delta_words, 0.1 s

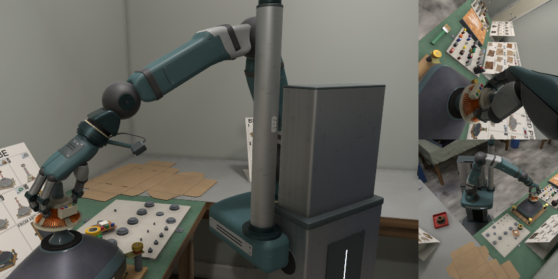R -293 255 601, -31 93 19, -58 -2 -82, 43, tips 16 17 124, 24 74 125, 6 75 125. Base. Camera 473, 0 21 98, 100 0 0

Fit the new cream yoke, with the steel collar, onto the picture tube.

R down 5 tipaway 4 ccw 7 tipleft 6 close 15t500513498i500497500m500495499
